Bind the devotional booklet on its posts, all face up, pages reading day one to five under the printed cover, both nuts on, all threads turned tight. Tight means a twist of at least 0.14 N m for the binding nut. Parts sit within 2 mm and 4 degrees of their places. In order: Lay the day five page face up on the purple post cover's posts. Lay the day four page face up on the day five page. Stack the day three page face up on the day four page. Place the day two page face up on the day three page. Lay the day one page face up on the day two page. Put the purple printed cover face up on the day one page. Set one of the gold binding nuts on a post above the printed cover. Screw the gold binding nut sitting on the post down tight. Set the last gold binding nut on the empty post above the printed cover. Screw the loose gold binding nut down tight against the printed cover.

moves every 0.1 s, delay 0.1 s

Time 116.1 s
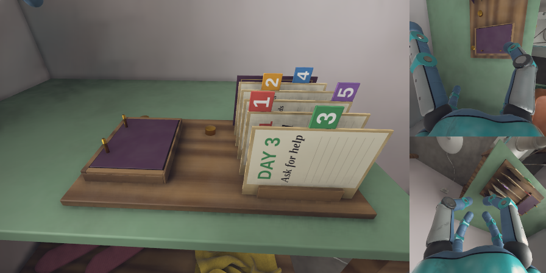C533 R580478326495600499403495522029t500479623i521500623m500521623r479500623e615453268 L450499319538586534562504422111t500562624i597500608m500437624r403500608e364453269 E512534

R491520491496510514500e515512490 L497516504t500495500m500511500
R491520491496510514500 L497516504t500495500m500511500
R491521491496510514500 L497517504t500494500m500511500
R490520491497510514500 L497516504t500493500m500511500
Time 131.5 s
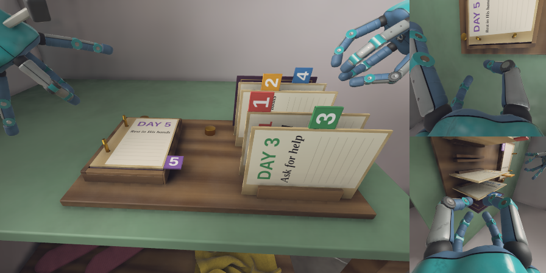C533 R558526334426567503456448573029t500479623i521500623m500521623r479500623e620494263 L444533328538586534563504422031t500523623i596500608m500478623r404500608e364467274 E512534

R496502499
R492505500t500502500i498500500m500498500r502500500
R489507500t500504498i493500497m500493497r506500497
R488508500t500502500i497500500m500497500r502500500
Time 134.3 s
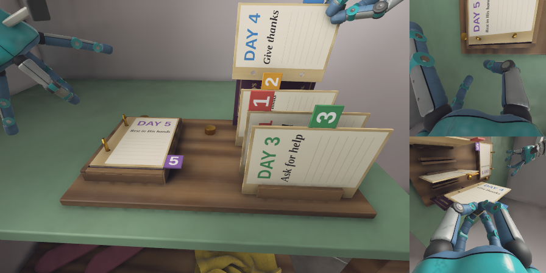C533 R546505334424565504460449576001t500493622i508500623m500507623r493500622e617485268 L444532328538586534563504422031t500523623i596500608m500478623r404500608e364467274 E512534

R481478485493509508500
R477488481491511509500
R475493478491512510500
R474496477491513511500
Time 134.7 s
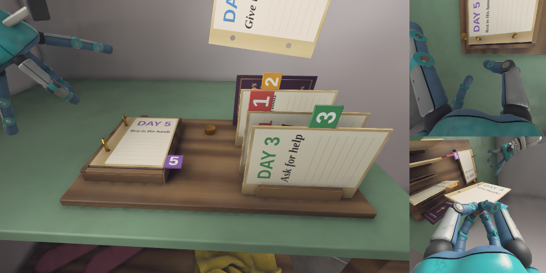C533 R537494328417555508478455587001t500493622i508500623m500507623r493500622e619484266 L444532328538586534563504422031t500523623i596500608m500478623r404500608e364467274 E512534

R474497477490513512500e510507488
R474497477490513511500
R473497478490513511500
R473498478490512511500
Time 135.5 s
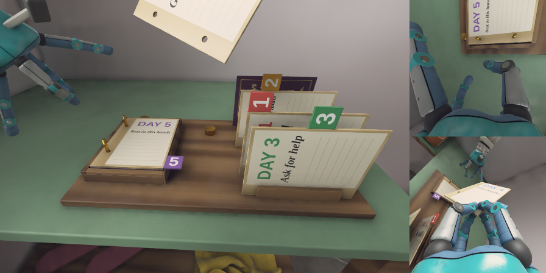C533 R514495310410533530525482595001t500493622i507500623m500507623r493500622e625486259 L444533328538586534563504422031t500523623i596500608m500478623r404500608e364467274 E512534

R477524483491510510500e484558496
R477526484491511510500
R476528484491513511500
R475529483491514511500
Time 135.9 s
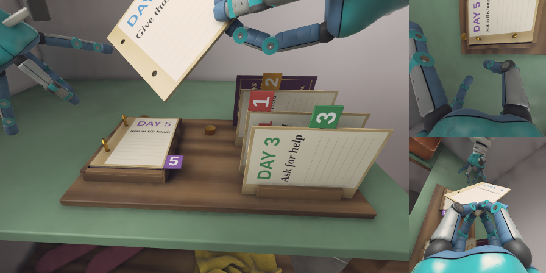C533 R504505302411524539541501591001t500493622i507500623m500507623r493500622e619506257 L444532328538586534563504422031t500523623i596500608m500478623r404500608e364467274 E512534

R475529482491513511500
R476529484491513510500
R476529486491513510500
R478526492491513511500
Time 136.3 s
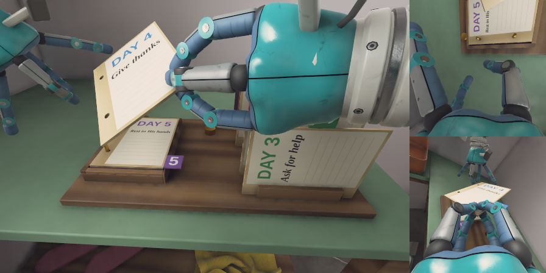C533 R494518296417517554556522580001t500493622i507500623m500507623r493500622e600537242 L444532328538586534563504422031t500523623i596500608m500478623r404500608e364467274 E512534

R481523501490513511500
R484521510490512510500e458518467
R486519517491512510500e459512475
R488518519491512510500e459508478
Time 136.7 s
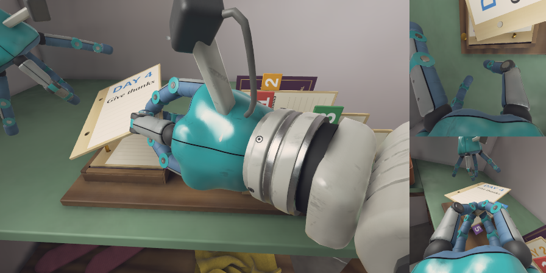C533 R487527297425514565564540565001t500493622i507500623m500507623r493500622e579551223 L444533328538586534563504422031t500523623i596500608m500478623r404500608e364467275 E512534

R489518518491511510500e461505480
R492516515493509508500e468502484
R495514510495507505500e477501488
R497509505497504503500e487500492
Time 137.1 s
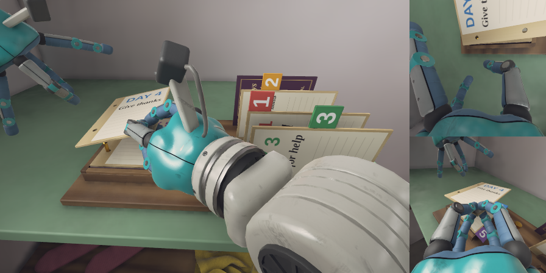C533 R482536306436513575567558547001t500493622i507500623m500507623r493500622e563553215 L444533328538586534563504422031t500523623i596500608m500478623r404500608e364467274 E512534

R499503501499502501500e495500496
R500500500
hold
hold
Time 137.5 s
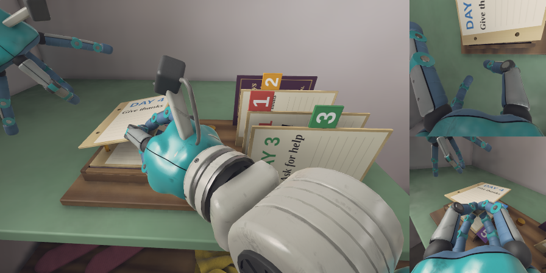C533 R482538307438514577567560544001t500493622i507500623m500507623r493500622e560553213 L444532328538586534563504422031t500523623i596500608m500478623r404500608e364467274 E512534

R502500499500501500500
R503501500501502500500
R502502500
R501504500
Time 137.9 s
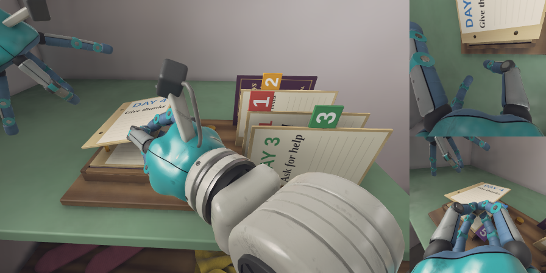C533 R483539307439513578568559543001t500493622i507500623m500507623r493500622e559554212 L444532328538586534563504422031t500523623i596500608m500478623r404500608e364467274 E512534

R500504499
R500503499
R500503499
R500504500500500499500
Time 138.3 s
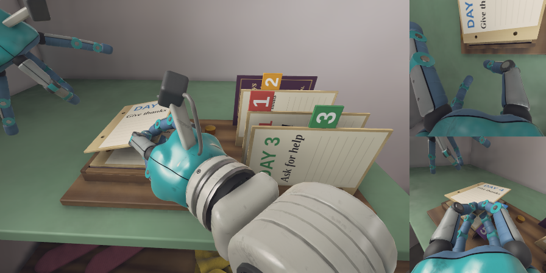C533 R483541307439513578568559543001t500493622i507500623m500507623r493500622e559554211 L444532328538586534563504422031t500523623i596500608m500478623r404500608e364467274 E512534

R499505500500500498500
R499505500500500498500
R499504499500500498500
R499504499500500498500
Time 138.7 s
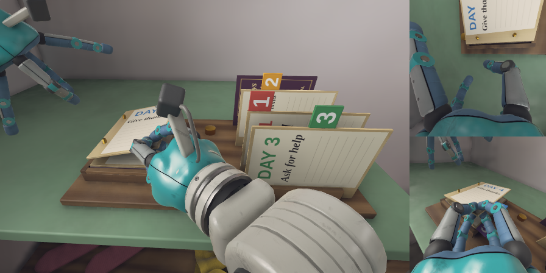C533 R483543307439515578569558543001t500493622i508500623m500507623r493500622e559554211 L444532328538586534563504422031t500523623i596500608m500478623r404500608e364467274 E512534

Ri473501479m501473480
R500500500
R500499500
hold
Rt500514491i478501485m501478486r519501487
Rt500505497i492500496m500492496r507500496
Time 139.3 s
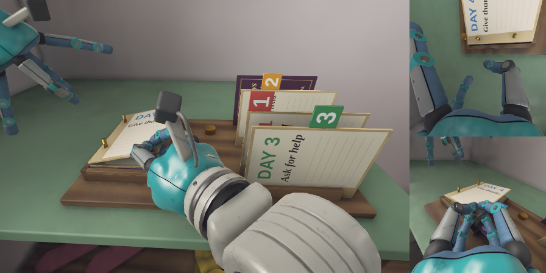C533 R482545307440516578570557543001t500493622i507500623m500507623r493500622e559554211 L444532328538586534563504422031t500523623i596500608m500478623r404500608e364467274 E512534

R500497499t500499500i501500500m500501500r499500500
Rt500498500i502500500m500502500r498500500
R500497499t500497499i503500499m500503499r497500499
R501498495t500496499i504500499m500504499r496500499
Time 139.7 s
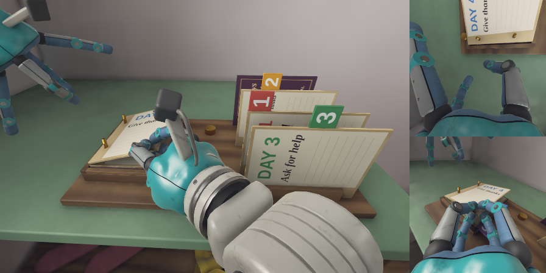C533 R482544307440516578570557543006t500490623i510500623m500509624r490500623e559554210 L444532328538586534563504422031t500523623i596500608m500478623r404500608e364467274 E512534

R503498491500499499500t500493500i507500499m500508499r493500500
R506497488501498498500t500495501i506500500r493500501
R507493487502497497500i504500501m500504501r497500502
R504486489504494495500m500501501r499500501
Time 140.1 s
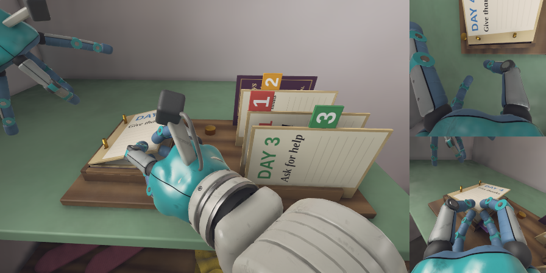C533 R484544304439516577571555544018t500484623i515500622m500516622r484500622e561554209 L444532328538586534563504422031t500523623i596500608m500478623r404500608e364467274 E512534

R500479492506491493500
R496472495508489492500e525495534
R492468497509488491500t500496500i504500500m500504500r496500500e523491542
R491466498509488490500e519487547
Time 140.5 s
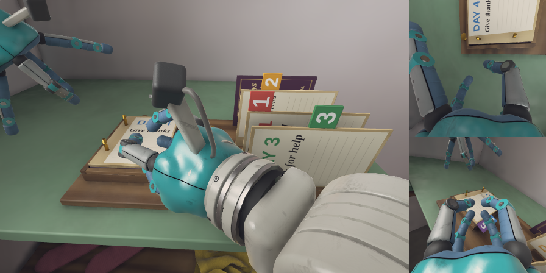C533 R484537300433516572570546555020t500483623i517500623m500517623r483500623e570553217 L444532328538586534563504422031t500523623i596500608m500478623r404500608e364467274 E512534

R492466497509488490500r496500500e517484548
R498467497509488489500
R506469498509488490500t500499500
R516471499509487490500
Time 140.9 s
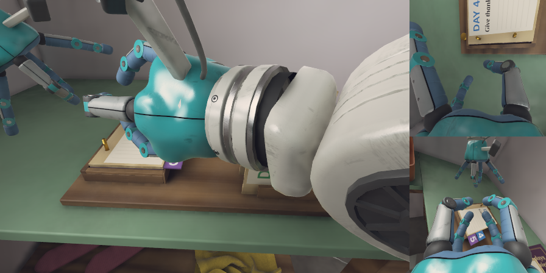C533 R481521298422518560562525574028t500479623i521500623m500521623r479500623e579546237 L444533328538586534563504422031t500523623i596500608m500478623r404500608e364467274 E512534

R523473499509487490500
R527474499509488490500
R528475499508488490500e548451527
R529477499508488490500e549445521
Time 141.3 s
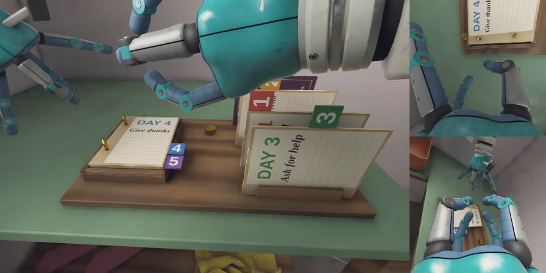C533 R489510298415523547549505587029t500479623i521500623m500521623r479500623e596531253 L444532328538586534563504422031t500523623i596500608m500478623r404500608e364467274 E512534

R531479499509487490500e547442513
R534485499509487490500
R538491498509487490500
R543498498508487490500
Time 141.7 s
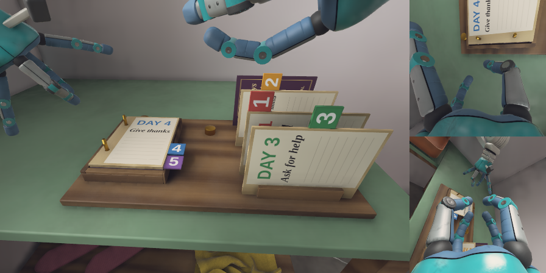C533 R503502297411531534532486594029t500479623i521500623m500521623r479500623e617507259 L444533328538586534563503422031t500523623i596500608m500478623r404500608e364467274 E512534

R546503499508488490500
R547506499509488490500e526479471
R546506498509487490500
R546506497508486490500
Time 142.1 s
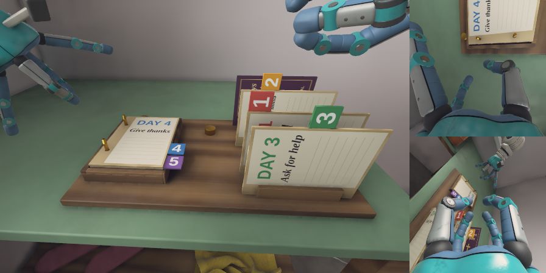C533 R523504297412541523511470595029t500479623i521500623m500521623r479500623e633489249 L444533328538586534563504422031t500523623i596500608m500478623r404500608e364467274 E512534

R545506497509487490500
R543508497509487490500
R540510498509487490500
R532515499508488491500
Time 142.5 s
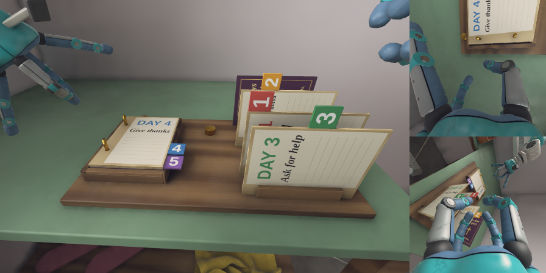C533 R542507296415551513488458590029t500479623i521500623m500521623r479500623e638488238 L444533328538586534563504422031t500523623i596500608m500478623r404500608e364467274 E512534

R523520499508489491500
R516525499508489491500
R511527499507490492500
R508525499506492493500
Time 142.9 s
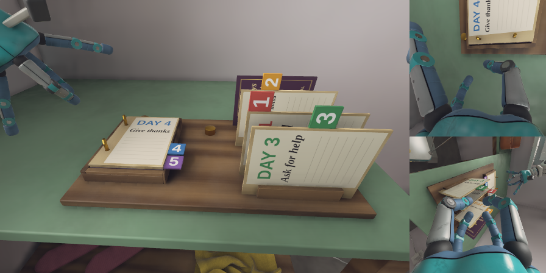C533 R554517296421561506467450580029t500479623i521500623m500521623r479500623e639490235 L444533328538586534563504422031t500523623i596500608m500478623r404500608e364467274 E512534

R507519499505494494500
R503510499
R501502499501499499500
hold
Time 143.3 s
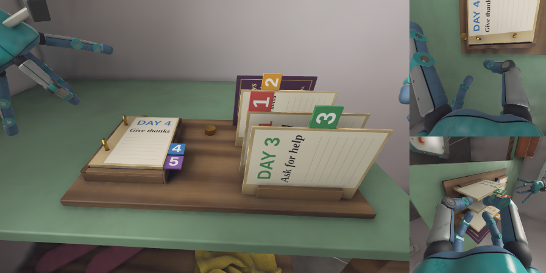C533 R557525296426567503456448573029t500479623i521500623m500521623r479500623e639493235 L444533328538586534563504422031t500523623i596500608m500478623r404500608e364467274 E512534

hold
R496502500
R492505500i499500500m500499500r501500500
R489508500t500504499i494500498m500493498r506500498e496503507
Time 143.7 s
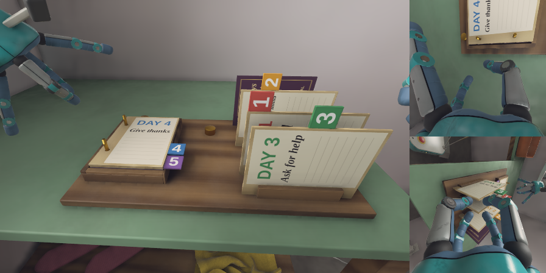C533 R556526296426567503456448573029t500479623i521500623m500521623r479500623e639493235 L444533328538586534563504422031t500523623i596500608m500478623r404500608e364467274 E512534

R489508500500499500500t500503500i497500500m500496500r503500500
R489509500t500504499i495500498m500494498r505500498
R489509500t500509496i488500494m500488494r512500494
R489508500t500504501i497500501m500496501r503500501
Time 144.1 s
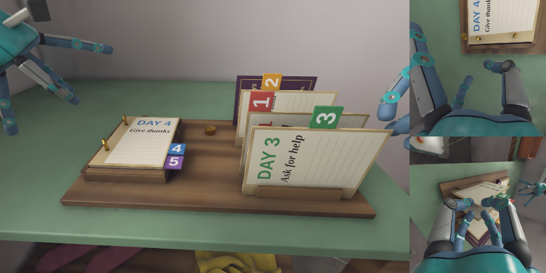C533 R552530296426567502455448572021t500482623i517500622m500516623r483500622e637495238 L444533328538586534563504422031t500523623i596500608m500478623r404500608e364467274 E512534

R491506500
R495503499t500501502i507500503m500506503r498500503
Rt500504500r503500501
Rt500506500r505500500
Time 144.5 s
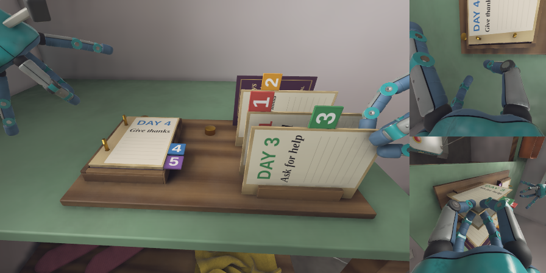C533 R548533296426567503455448572013t500486623i515500623m500513623r486500623e635497240 L444533328538586534563504422031t500523623i596500608m500478623r404500608e364467274 E512534

Rt500505500m500502500r505500500
Rt500505500r505500500
Rt500506496i490500496m500489495r510500494
Rt500513491i479500489m500479488r520500486
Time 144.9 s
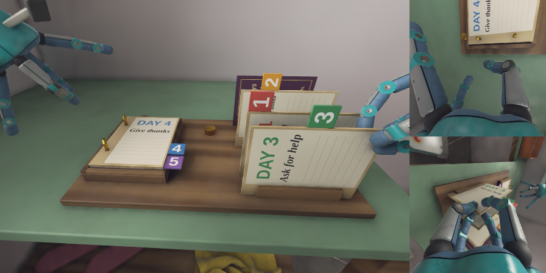C533 R548533296426567503455448573011t500491624i518500623m500516623r489500624e635497240 L444533328538586534563504422031t500523623i596500608m500478623r404500608e364467274 E512534

Rt500518486i473500483m500473482r527500478
Ri482500488m500480487r525500481
Ri484500489m500481487
R500497500
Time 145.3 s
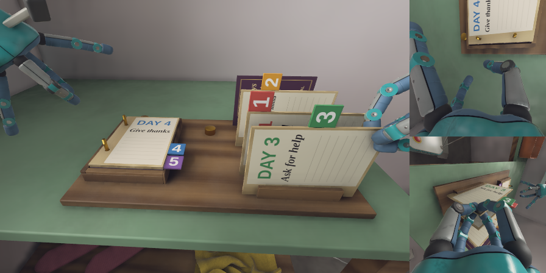C533 R548533296426567503455448573002t500493622i508500619m500508620r492500622e635497240 L444533328538586534563504422031t500523623i596500608m500478623r404500608e364467274 E512534

R499491500
R499483499499500500500
R498472499499501501500
R497462500499501501500
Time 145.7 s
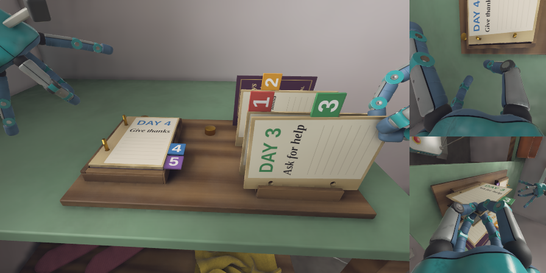C533 R548528296426567502456448573002t500493622i508500619m500508620r492500622e636496240 L444533328538586534563504422031t500523623i596500608m500478623r404500608e364467274 E512534

R495452500499501502500
R493447500498502502500
R492448499497504503500i484499489m499481487r525499481
R490453499497505504500i484499489m499481487r525499481e500478507
